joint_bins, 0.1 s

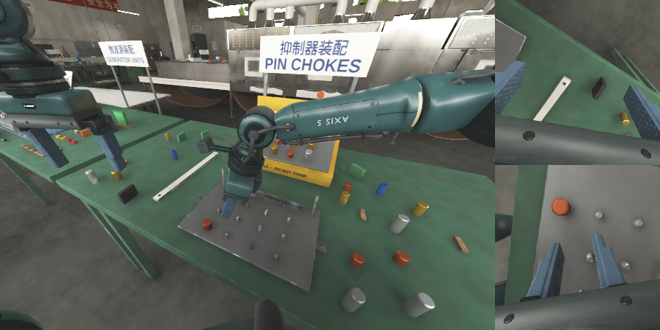R joints 115 11 -105 101 -62 58 -13, 380 83 924, -2 32 -95, 100 7 0, 32. L joints 144 69 -112 112 119 -110 45, 340 327 1060, 0 0 -100, 0 100 0, 110. Torso joints 281. Base. Head 6 34. Camera 117 9 1227, 82 8 -57, 10 -99 0

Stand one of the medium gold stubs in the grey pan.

132 139 124 133 127 131 135 103 128 128 128 128 128 128 128 255 128 128 128 128 128 128
